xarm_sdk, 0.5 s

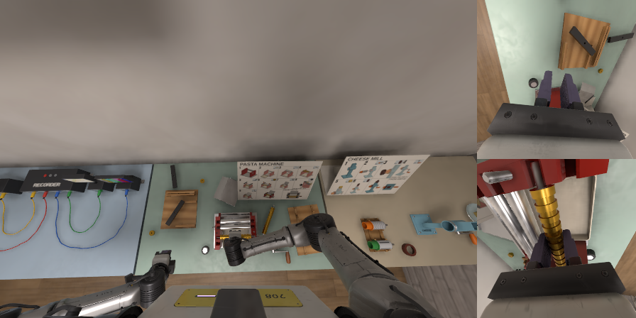R 141 15 1004, 21 0 -98, -98 -3 -21, 24. L 77 305 1105, 32 21 -92, 95 -5 32, 18. Base. Head 0 69. Camera 216 0 1876, 36 0 -93, 0 -100 0
right.set_servo_cartesian([140.9, 14.6, 1003.6, -167.9, -0.1, -88.4])
right.set_gripper_position(218)
left.set_servo_cartesian([77.0, 305.0, 1105.0, 160.9, -12.4, 91.3])
left.set_gripper_position(166)
base.move(0.0, 0.0, 0.0)
head.move(0.1, 68.7)

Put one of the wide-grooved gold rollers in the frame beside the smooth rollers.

right.set_servo_cartesian([140.7, 13.9, 988.3, -167.9, -0.1, -87.9])
right.set_gripper_position(309)
left.set_servo_cartesian([76.8, 304.7, 1104.9, 160.9, -12.4, 91.3])
head.move(0.3, 68.7)
